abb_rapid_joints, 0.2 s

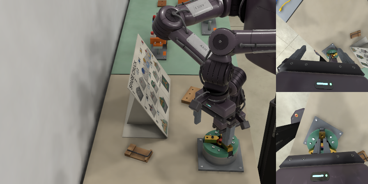R joints 93 8 -123 116 -60 -11 -66, 295 -21 113, 0 -1 -100, 98 -18 0, 8. L joints 124 19 -116 92 -75 31 159, 506 82 367, 0 0 -100, 0 -100 0, 110. Torso joints 888. Base. Camera 1168 626 1161, -47 -64 -61, -78 63 -5
T_ROB_R: MoveAbsJ [93.1,8.4,-122.7,116.2,-59.7,-11.1,-65.7], vmax, fine, tool0;
T_ROB_R: g_MoveTo 8.2;
T_ROB_L: MoveAbsJ [124.1,19.0,-116.2,91.7,-75.3,31.5,159.3], vmax, fine, tool0;
T_ROB_L: g_MoveTo 110.0;
Set_torso [887.8];
Set_base [0.0,0.0,0.0];

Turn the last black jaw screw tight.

T_ROB_R: MoveAbsJ [90.0,10.7,-119.9,116.0,-62.5,-13.0,-40.8], vmax, fine, tool0;
T_ROB_R: g_MoveTo 0.0;
T_ROB_L: MoveAbsJ [124.2,19.0,-116.2,91.7,-75.2,31.6,159.4], vmax, fine, tool0;
Set_base [0.0,0.1,0.0];
